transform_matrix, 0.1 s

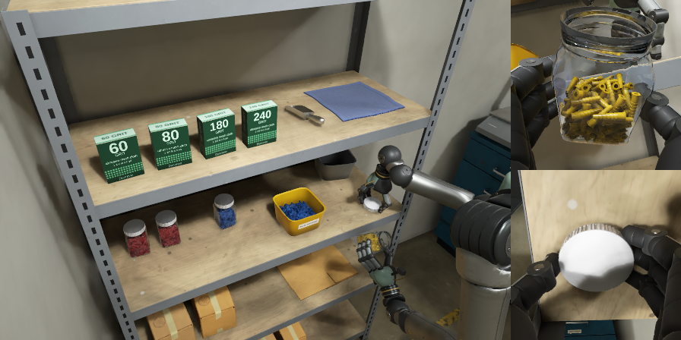R 584 8 25, 10 0 -99, 98 19 10, 62, tips 0 -40 145, 23 31 146, 0 40 147, -23 33 147. L 444 114 -21, 86 -15 49, 0 -96 -28, 62, tips 0 44 145, 23 -36 147, 0 -36 147, -23 -36 147. Camera -202 879 957, 74 -35 -58, -43 -90 0
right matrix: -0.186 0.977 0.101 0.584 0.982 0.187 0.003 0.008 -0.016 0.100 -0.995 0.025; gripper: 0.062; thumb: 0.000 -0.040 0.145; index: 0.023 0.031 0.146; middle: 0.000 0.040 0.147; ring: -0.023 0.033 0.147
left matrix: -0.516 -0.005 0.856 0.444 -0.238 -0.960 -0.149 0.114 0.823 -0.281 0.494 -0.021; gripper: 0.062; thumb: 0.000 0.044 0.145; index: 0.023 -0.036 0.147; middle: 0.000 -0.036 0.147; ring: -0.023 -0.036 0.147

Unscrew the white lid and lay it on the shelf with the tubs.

right matrix: -0.189 0.976 0.108 0.585 0.982 0.190 0.002 0.008 -0.019 0.106 -0.994 0.017; gripper: 0.047; thumb: 0.000 -0.016 0.139; index: 0.023 0.020 0.144; middle: 0.000 0.026 0.145; ring: -0.023 0.019 0.144
left matrix: -0.517 -0.005 0.856 0.443 -0.238 -0.960 -0.149 0.114 0.822 -0.281 0.495 -0.020; gripper: 0.047; thumb: 0.000 0.019 0.141; index: 0.023 -0.022 0.145; middle: 0.000 -0.022 0.145; ring: -0.023 -0.022 0.145
